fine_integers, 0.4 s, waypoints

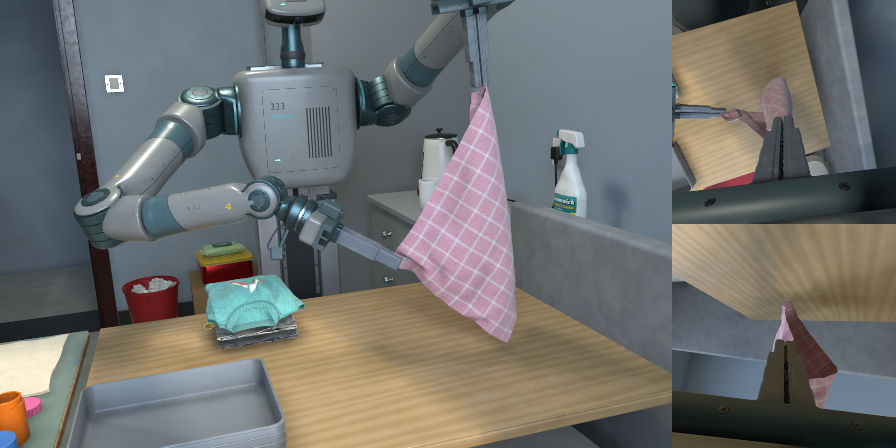R 656 65 157, 35 82 -46, -92 39 -1, 2. L 654 230 463, -6 13 -99, 9 99 12, 2. Base. Camera 1678 -249 478, -95 20 -23, 22 98 -5
65600,6455,15685,-11816,17724,7063,184,65356,23041,46252,-1275,-30653,-1921,160,0,0,0

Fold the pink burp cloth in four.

65025,1818,19181,-14002,18436,6844,0,64085,25782,44030,-5054,-30753,-60,390,2,-2,0
